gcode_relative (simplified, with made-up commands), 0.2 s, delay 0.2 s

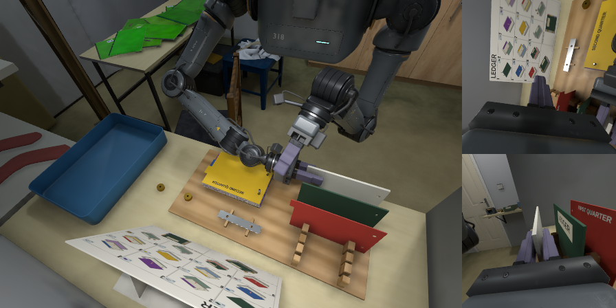R 382 169 124, -1 100 0, 100 1 0, 19. L 495 78 259, 72 -25 -65, -67 0 -74, 0. Base. Camera 817 141 704, -55 -33 -77, -43 90 -7

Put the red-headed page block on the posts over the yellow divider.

T1 G91 G1 X0.0 Y0.0 Z0.0 A0.0 B0.0 C0.0 S0.0
T2 G91 G1 X0.0 Y0.0 Z0.0 A0.0 B0.0 C0.0 S0.1
